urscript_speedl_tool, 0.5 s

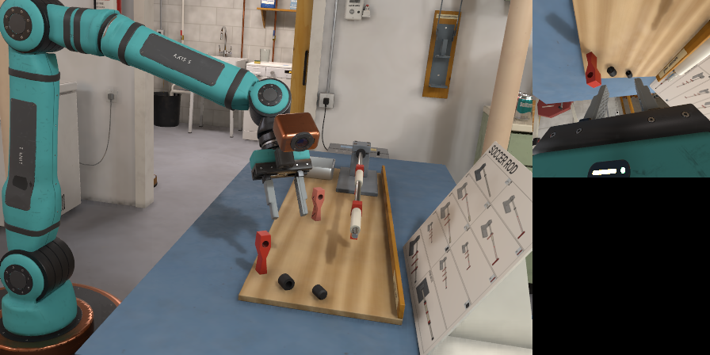R 64 336 914, 21 82 -53, 96 -8 25, 46. Camera 1264, 2 29 96, 100 -6 0

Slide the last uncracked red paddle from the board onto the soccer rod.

speedl(in_tool([0.007, -0.077, 0.016, -0.02, 0.01, -0.23]), a=5)
rq_move(148)
